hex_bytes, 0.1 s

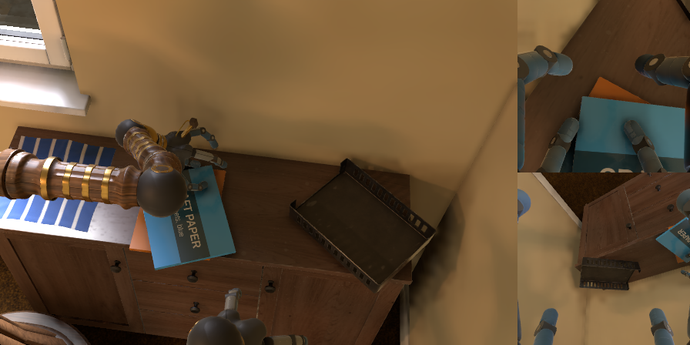R 32 1189 416, 18 94 29, -17 -26 95, 195, tips 0 -110 179, 109 0 179, 0 109 179, -109 0 179. L -72 1565 1116, 72 67 16, 67 -62 -42, 101, tips 0 60 179, 60 0 179, 0 -60 179, -60 -7 179. Camera 1632, 4 82 57, 100 -5 0

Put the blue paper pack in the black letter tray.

7FF8018018008008000008008008008008008008008008008008008007CF8648378008008007C7800800800800800800800800800800800800
